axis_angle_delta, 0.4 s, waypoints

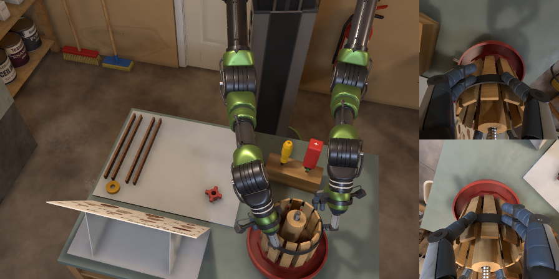R 792 -166 165, -6 11 -99, -90 -43 1, 44, tips 0 -31 145, 12 30 147, -12 30 147. L 744 8 164, 1 -12 -99, 100 10 0, 44, tips 0 31 146, 12 -30 146, -12 -30 146. Base. Camera 1263 -337 1233, -60 2 -80, 3 100 0

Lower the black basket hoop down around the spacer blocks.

right position: 0.3 -0.9 0.2; rotation: 0.75 0.43 0.50 0.4; gripper: 5.2; thumb: 0.0 -0.5 0.1; index: 0.0 0.4 0.0; middle: 0.0 0.3 0.0
left position: -0.3 1.0 0.3; rotation: -0.99 0.13 -0.08 0.3; gripper: 5.2; thumb: 0.0 0.6 0.0; index: 0.0 -0.4 0.0; middle: 0.0 -0.1 0.0
base: 0.0 0.0 0.0
